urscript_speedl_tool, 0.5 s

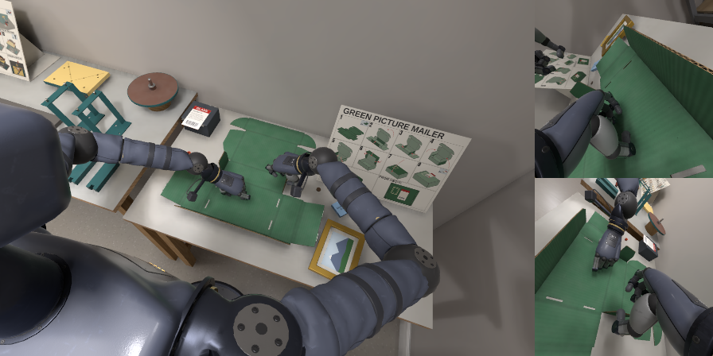R 81 745 448, 5 100 7, -84 0 54, 22, tips 17 21 106, 17 72 107, 6 44 74, -10 40 66, -21 39 59. L -77 885 455, 12 99 12, -95 8 29, 22, tips 17 -21 105, 17 -73 108, 6 -44 74, -10 -40 66, -21 -39 60. Base. Camera 885, 4 85 52, 100 -4 0

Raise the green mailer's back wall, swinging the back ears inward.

speedl(in_tool([-0.073, 0.004, 0.023, 0.39, 0.01, -0.48]), a=5) # right
rq_move(196) # right
set_thumb([0.000, 0.000, 0.000]) # right
set_index([0.000, 0.000, 0.000]) # right
set_middle([0.000, 0.000, 0.000]) # right
set_ring([0.000, 0.000, 0.000]) # right
set_little([0.000, 0.000, 0.000]) # right
speedl(in_tool([0.000, 0.000, 0.000, 0.00, 0.00, 0.00]), a=5) # left
rq_move(181) # left
set_thumb([0.000, 0.000, 0.000]) # left
set_index([0.000, 0.000, 0.000]) # left
set_middle([0.000, 0.000, 0.000]) # left
set_ring([0.000, 0.000, 0.000]) # left
set_little([0.000, 0.000, 0.000]) # left
set_base([0.000, 0.000, 0.000])
